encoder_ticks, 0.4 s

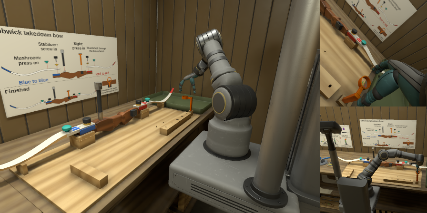R joints 40 42 -36 73 64 69 -91, 387 -419 163, 0 1 -100, 100 2 0, 77, tips 13 -5 105, 20 84 105, 5 84 105. Torso joints 581. Base. Camera -30 577 388, 50 -82 -29, -85 -53 3
2503,2530,1636,2881,2774,2831,1010,77,13,-5,105,20,84,105,5,84,105,581,0,0,2048

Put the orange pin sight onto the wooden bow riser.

2505,2532,1637,2882,2776,2828,1006,77,13,-5,105,20,83,105,5,84,105,581,0,0,2048
